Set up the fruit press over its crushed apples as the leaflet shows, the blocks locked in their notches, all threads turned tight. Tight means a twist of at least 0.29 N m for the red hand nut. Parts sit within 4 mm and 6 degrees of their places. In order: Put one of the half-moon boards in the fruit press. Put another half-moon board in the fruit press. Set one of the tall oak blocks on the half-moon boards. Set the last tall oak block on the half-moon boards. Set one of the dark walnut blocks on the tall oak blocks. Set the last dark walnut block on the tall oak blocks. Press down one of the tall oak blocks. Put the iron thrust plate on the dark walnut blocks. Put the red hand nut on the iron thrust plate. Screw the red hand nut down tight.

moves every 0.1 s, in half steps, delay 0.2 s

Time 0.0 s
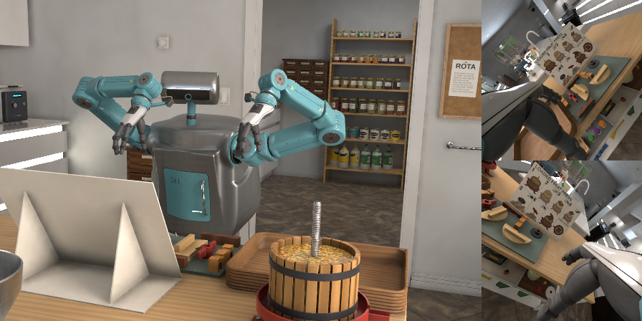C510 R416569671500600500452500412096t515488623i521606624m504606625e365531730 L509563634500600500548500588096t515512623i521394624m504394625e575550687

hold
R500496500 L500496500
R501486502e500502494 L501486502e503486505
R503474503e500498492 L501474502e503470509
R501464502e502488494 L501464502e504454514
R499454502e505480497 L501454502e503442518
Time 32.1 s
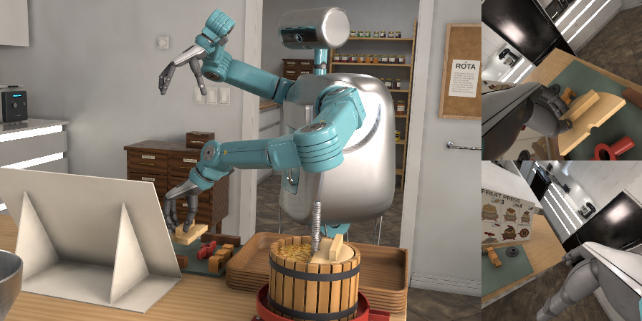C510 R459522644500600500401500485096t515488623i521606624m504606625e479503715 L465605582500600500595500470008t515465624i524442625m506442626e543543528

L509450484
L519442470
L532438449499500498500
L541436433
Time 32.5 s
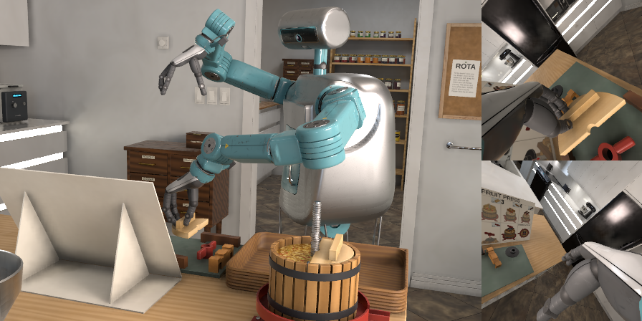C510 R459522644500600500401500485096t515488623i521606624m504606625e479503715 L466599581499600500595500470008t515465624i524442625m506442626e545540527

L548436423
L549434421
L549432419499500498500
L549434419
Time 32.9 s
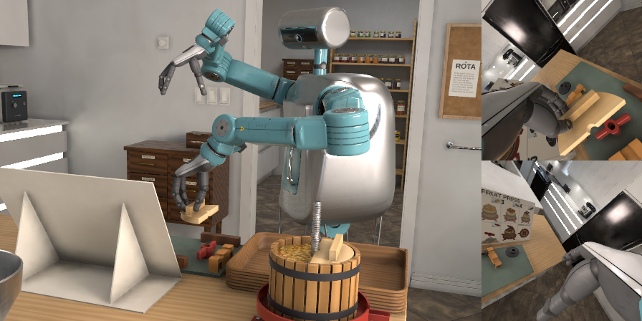C510 R459522644500600500401500485096t515488623i521606624m504606625e479503715 L474586568500600499595500470008t515465624i524442625m506442626e559533523

L549434419
L549434419499500498500
L549434419
L550436417499500496500e544494507
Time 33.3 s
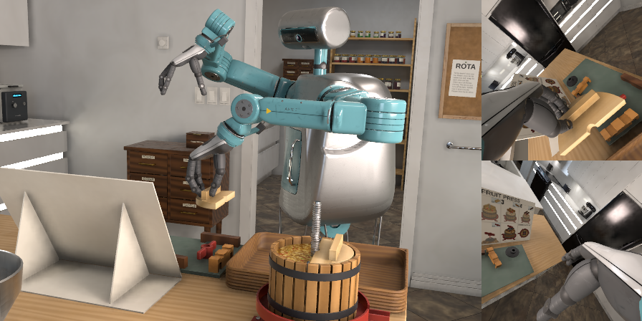C510 R459522644500600500401500485096t515488623i521606624m504606625e479503715 L485572551501600499595499470008t515465624i524442625m506442626e576527523

L551438415e538502507
L553442416499500498500
L556450412
L557458408499500498500
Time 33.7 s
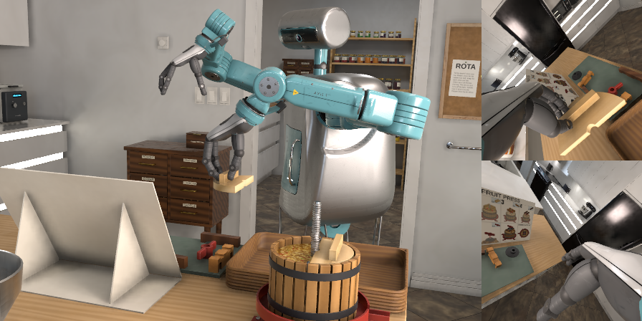C510 R459522644500600500401500485096t515488623i521606624m504606625e479503715 L495559534502600498595497470008t515465624i524442625m506442626e586525525

L557468407
L558478405499500498500
L560486403
L560494403499500498500
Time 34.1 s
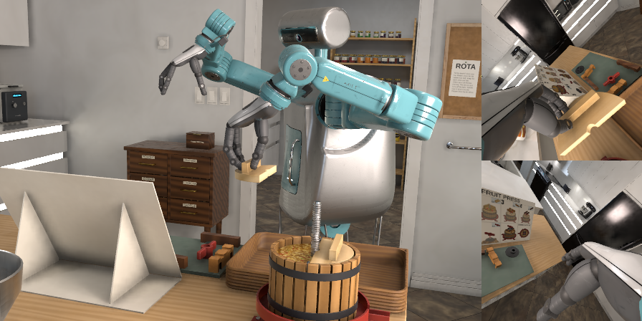C510 R459522644500600500401500485096t515488623i521606624m504606625e479503715 L507550515503600498595497469008t515465624i524442625m506442626e592524526

L560506403
L556522412
L538554443499500498500e504510501
L518582474
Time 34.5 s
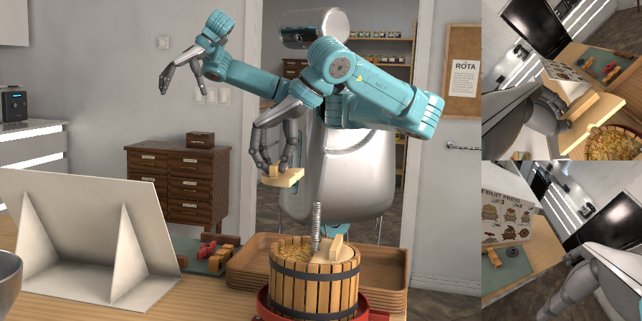C510 R459522644499600500401499485096t515488623i521606624m504606625e479503715 L520548495503600498595496469008t515465624i524442625m506442626e592524526

L504588493
L502578499
L501564502
L502552501
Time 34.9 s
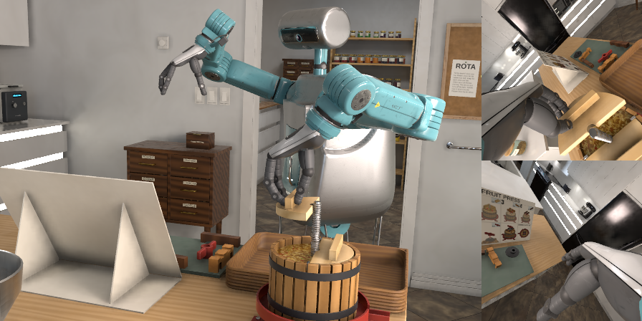C510 R459522644500600500401500485096t515488623i521606624m504606625e479503715 L526563487504600497595495469008t515465624i524442625m506442626e594526527

L500538500
L500526500
L500514500
hold
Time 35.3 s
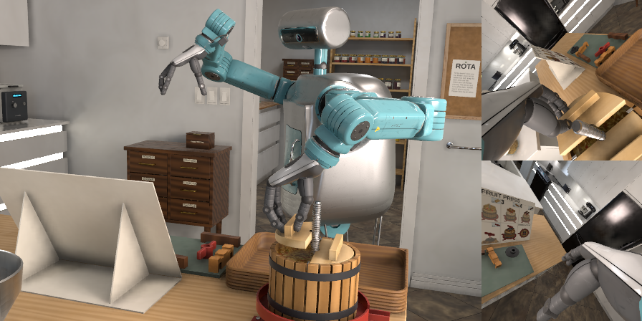C510 R459522644500600500401500485096t515488623i521606624m504606625e479503715 L526574487504600497595495469008t515465624i524442625m506442626e596526528

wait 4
Lt501478492i497511496m500511495
hold
hold
L502502501
L502506501499500498500
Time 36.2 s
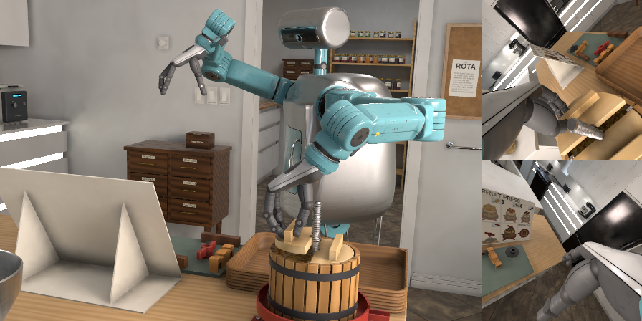C510 R459522644500600500401500485096t515488623i521606624m504606625e479503715 L526576487504600497595495469008t515465624i523441625m507442626e596527528

L502508501499498498500
L501508498
L501506498500496500500
L501504498
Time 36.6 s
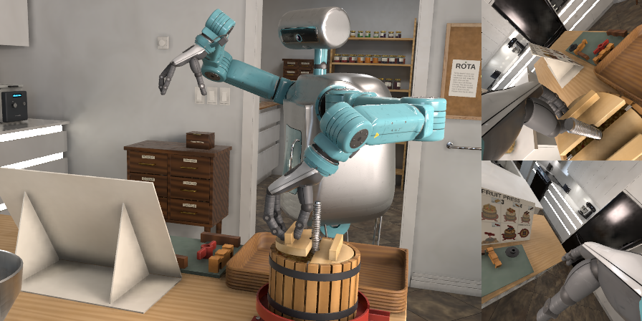C510 R459522644500600500401500485096t515488623i521606624m504606625e479503715 L526577487506600496595494470008t515465624i523441625m507442626e596526528

L500504500500498500500
L500504500
L499506502500502500500
L499504502502506501500
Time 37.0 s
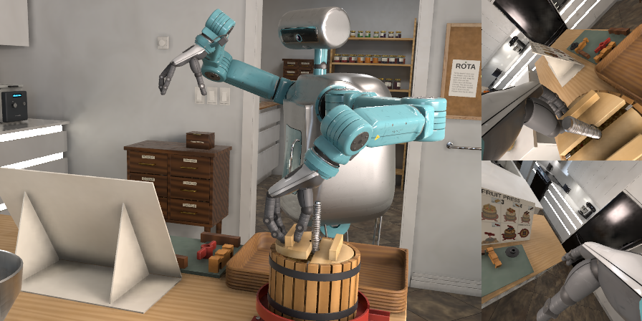C510 R459522644500600500401500485096t515488623i521606624m504606625e479503715 L526578487505600496596494471008t515465624i523441625m507442626e596527528

L499504502501506502500
L500504500503502503500
L502506499505500506500
L503508497507500506500
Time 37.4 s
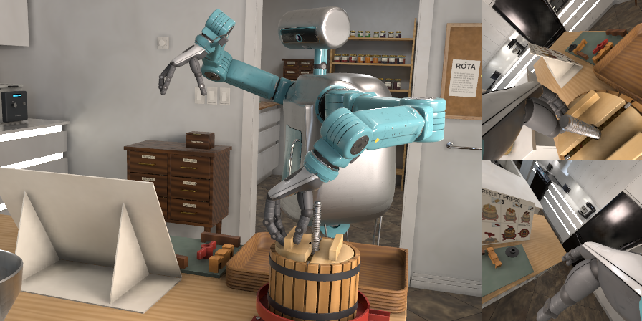C510 R459522644500600500401500485096t515488623i521606624m504606625e479503715 L526579487504600497595495469008t515465624i523442625m507442626e596527528

L503508497507500506500
L502506499505500506500
L502506499503500503500
L502508501
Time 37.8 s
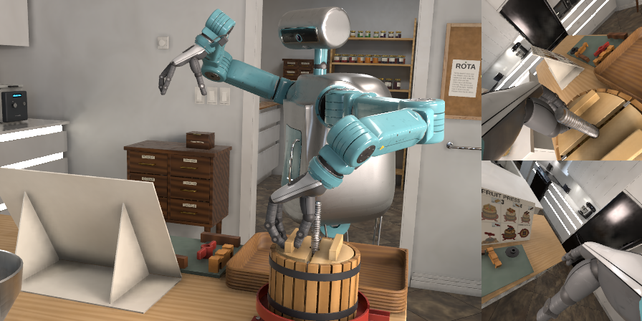C510 R459522644500600500401500485096t515488623i521606624m504606625e479503715 L527581487500600501595500468008t515465624i523442625m507442626e596528528

hold
L500504500
L500500500
hold
hold
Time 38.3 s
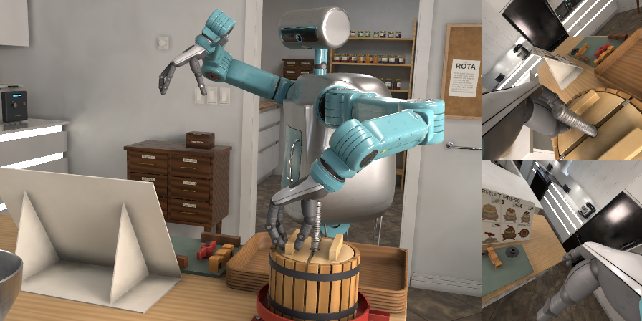C510 R459522644500600500401499485096t515488623i521606624m504606625e479503715 L527582487499600502595502469008t515465624i523442625m507442626e596528527

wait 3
Lt500487496i499506498m499506498
Lt500499500i500501500m500501500
Lt500501500i500499500m500499500
Lt500501500i500498500m500498500
Lt500501499m500498499
Lt500502500i500497500m500498500
Lt500505500i500495500m500494500
Lm500495500
Lt500503500i501498500
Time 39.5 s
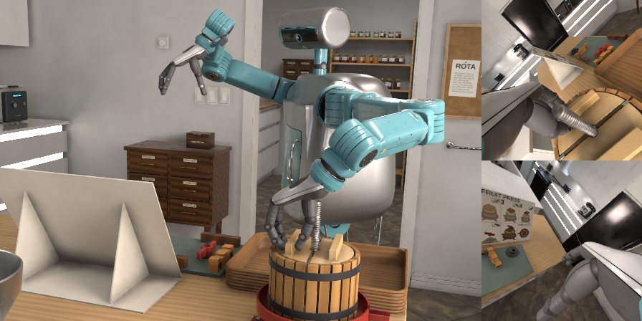C510 R459522644500600500401500485096t515488623i521606624m504606625e479503715 L527582487499600502595501469014t515468624i523439625m507439626e596528527

hold
L500494500
L500480500
L500462500
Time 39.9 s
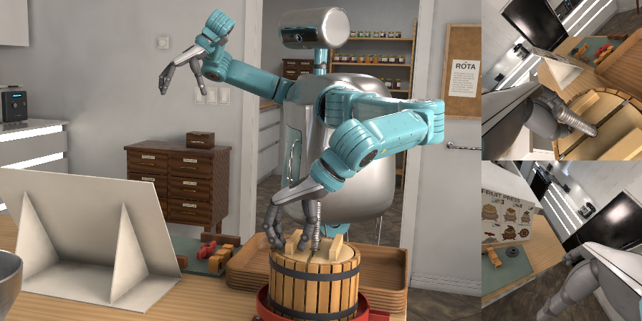C510 R459522644500600500401500485096t515488623i521606624m504606625e479503715 L527582487499600502595501469023t515472625i524435625m507434626e596528527

L500444500
L500426500
L500410500
L495410511
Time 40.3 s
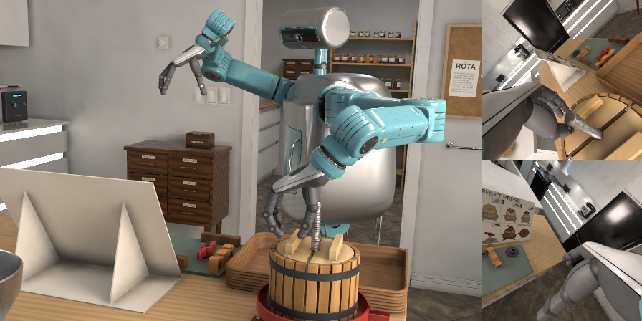C510 R459522644500600500401500485096t515488623i521606624m504606625e479503715 L527574487499600502595501468023t515472625i524435625m507434626e596527528

L486428531
L478454546
L477480549
L482496540502500501500
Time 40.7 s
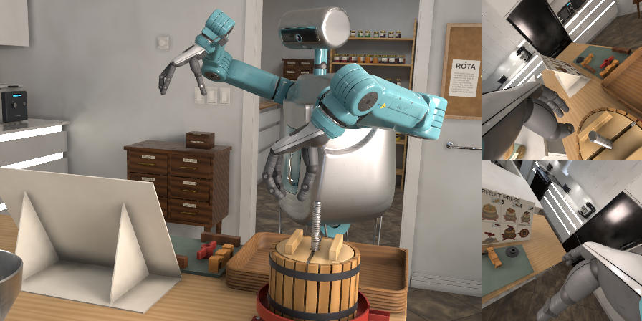C510 R459522644500600500401500485096t515488623i521606624m504606625e479503715 L525557490499600502595501468023t515472625i524435625m507434626e595525527

L492500520
hold
L500500500
hold
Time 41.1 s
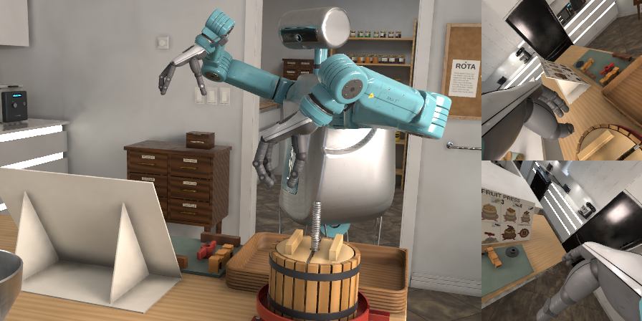C510 R459522644500600500401500485096t515488623i521606624m504606625e479503715 L522554498499600502595501469023t515472625i524435625m507434626e597525528

hold
Lt500503500i499495501m500503498
Lt500515502i498482503m499515487
Lt500528501i496471501m499521470
Lt501531499i494470498m499518457
Lt501526497i495477496m501507465
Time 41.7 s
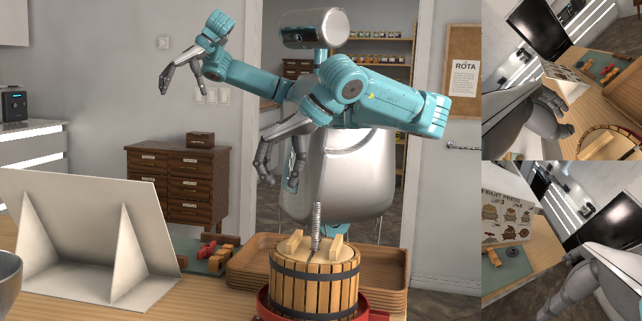C510 R459522644500600500401500485096t515488623i521606624m504606625e479503715 L522554498499600503595502469027t514476625i523428627m506440622e597525528

Li495487497m501501483
Lm501500494
Lm500500497
L499500502t500495501i500502501
